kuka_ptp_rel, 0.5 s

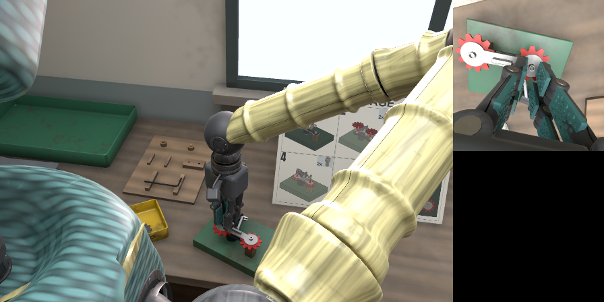R joints 116 37 46 125 -87 -56 109, 581 -131 98, -1 0 -100, 50 86 -1, 15. Torso joints 661. Camera -182 -251 897, 77 12 -62, 15 -99 -1

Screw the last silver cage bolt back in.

PTP_REL {A1 -1.31, A2 -0.87, A3 1.78, A4 -0.48, A5 0.06, A6 -0.89, A7 -55.04}
